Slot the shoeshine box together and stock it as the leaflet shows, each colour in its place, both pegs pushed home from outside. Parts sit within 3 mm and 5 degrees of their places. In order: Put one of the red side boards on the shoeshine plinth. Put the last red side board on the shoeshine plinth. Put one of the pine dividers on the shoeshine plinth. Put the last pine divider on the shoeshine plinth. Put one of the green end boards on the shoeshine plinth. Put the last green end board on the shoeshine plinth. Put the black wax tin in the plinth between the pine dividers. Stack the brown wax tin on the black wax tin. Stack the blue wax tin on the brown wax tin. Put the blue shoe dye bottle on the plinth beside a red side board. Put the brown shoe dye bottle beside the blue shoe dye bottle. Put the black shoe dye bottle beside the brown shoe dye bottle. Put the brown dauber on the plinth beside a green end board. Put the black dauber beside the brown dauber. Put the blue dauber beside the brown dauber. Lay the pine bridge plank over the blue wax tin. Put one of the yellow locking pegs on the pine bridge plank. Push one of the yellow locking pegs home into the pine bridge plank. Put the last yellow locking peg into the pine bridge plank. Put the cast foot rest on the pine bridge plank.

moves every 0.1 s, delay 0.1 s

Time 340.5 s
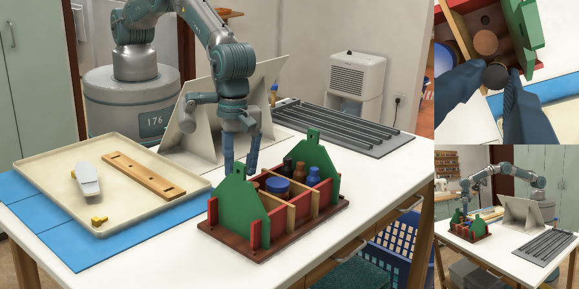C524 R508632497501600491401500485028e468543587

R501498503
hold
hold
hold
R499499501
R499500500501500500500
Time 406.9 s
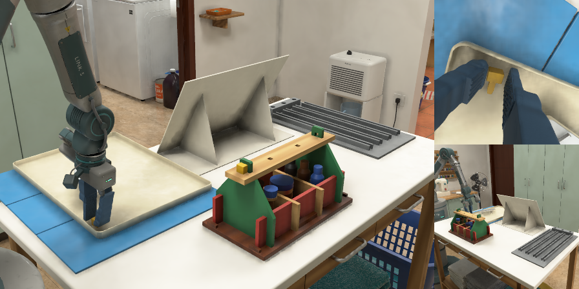C524 R426660497489599508424486563025e422509455

hold
R500500498
hold
R500499499500500500475
hold
hold
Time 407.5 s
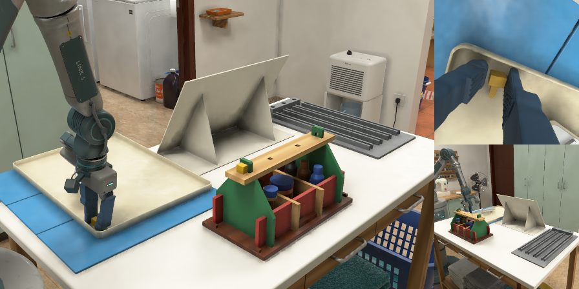C524 R427661496489599509424486564020e422509455

hold
R500493499
R500483499
R505472497500498500500
R515463494500493500500
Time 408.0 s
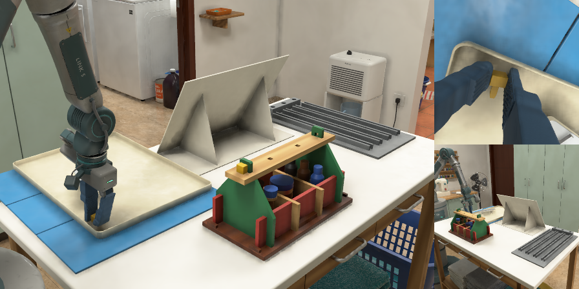C524 R427654496489599509423486563019e421505451

R526462491500488500500
R534465488500484500500
R539469487500482500500
R541470487500482500500
R540471487499482500500
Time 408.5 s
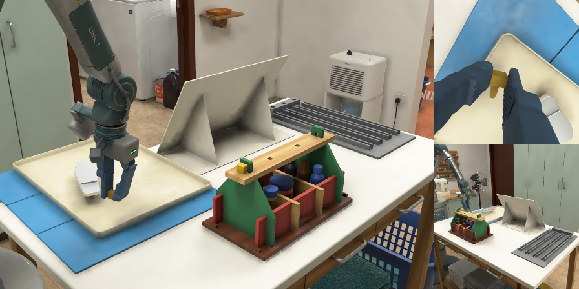C524 R443638492487599507410486541019e427497437

R540470487499481500500
R540470487499481500500
R540470487499481500500
R540471487499481499500
R540471487500481499500
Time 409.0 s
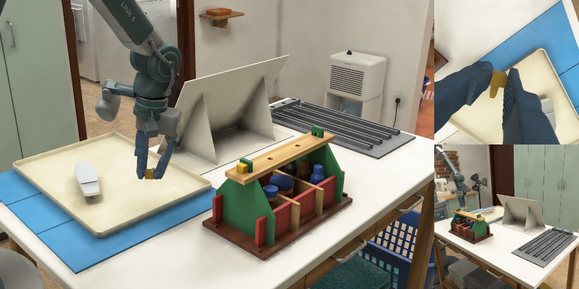C524 R464623485486599501401486508019e432494428

R540470487500482500500
R540470487499482500500
R535474489499484500500
R527480491500487500500
R516487494500492499500
